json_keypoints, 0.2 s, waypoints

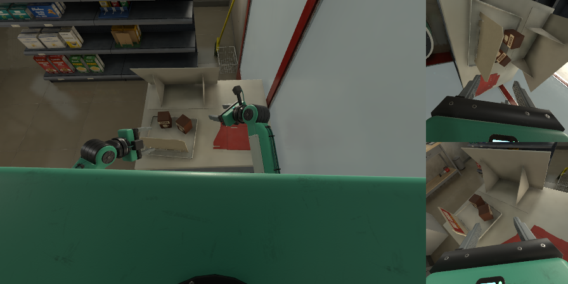R 566 -9 232, 49 61 -62, 73 -68 -9, 75. L 428 266 229, 58 -39 -71, 79 9 60, 75. Base. Head 1 64. Camera 114 4 874, 43 1 -90, 3 -100 0
{"right": {"points": [506.8, -81.6, 306.9, 531.6, 23.6, 236.3, 600.5, -41.3, 227.9]}, "left": {"points": [357.9, 313.1, 314.0, 465.5, 270.0, 257.2, 390.0, 261.4, 200.2]}, "base": [0.0, 0.0, 0.000], "head": [0.026, 1.123]}

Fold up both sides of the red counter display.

{"right": {"points": [508.3, -76.7, 303.7, 534.8, 28.1, 233.2, 603.0, -37.6, 225.2]}, "left": {"points": [352.9, 295.8, 314.4, 460.6, 256.2, 255.2, 387.2, 260.8, 195.0]}}
